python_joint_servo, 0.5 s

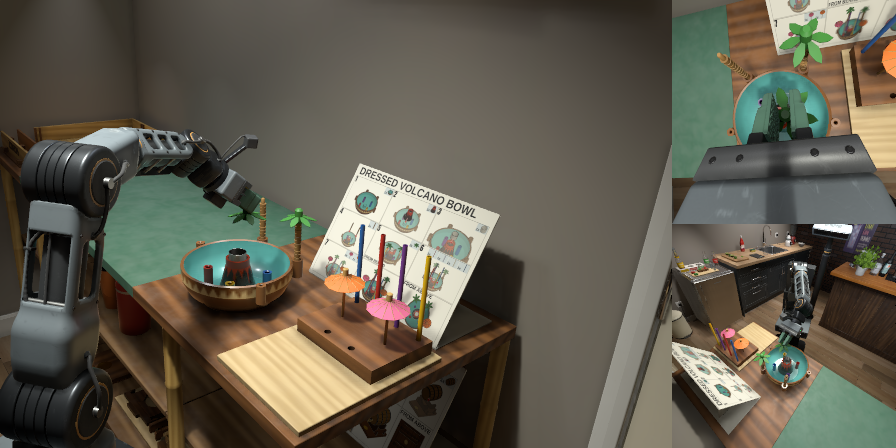R joints -17 10 94 -43 41 -120, 600 77 239, 71 -25 -66, -33 -94 0, 16. Torso joints 406. Base. Camera -345 -635 668, 82 43 -37, 49 -87 6
arm.servo_j([-0.298, 0.175, 1.649, -0.743, 0.724, -2.088])
arm.gripper.move(0.016)
torso.move(0.406)
base.move(0.000, 0.000, 0.000)

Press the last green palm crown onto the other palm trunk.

arm.servo_j([-0.266, 0.520, 1.097, -0.392, 0.739, -2.620])
arm.gripper.move(0.000)
base.move(0.000, 0.000, -0.001)
